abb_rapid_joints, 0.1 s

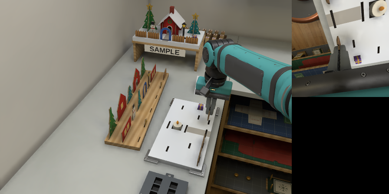R joints 30 -21 126 0 75 30, 386 -184 892, 0 0 -100, 87 50 0, 2. Camera -29 444 1497, 62 -51 -60, -64 -77 -1
MoveAbsJ [29.6,-20.8,125.5,0.1,75.3,30.3], vmax, fine, tool0;
g_MoveTo 2.3;

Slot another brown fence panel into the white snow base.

MoveAbsJ [29.9,-21.0,126.7,-0.1,74.0,30.3], vmax, fine, tool0;
g_MoveTo 0.3;
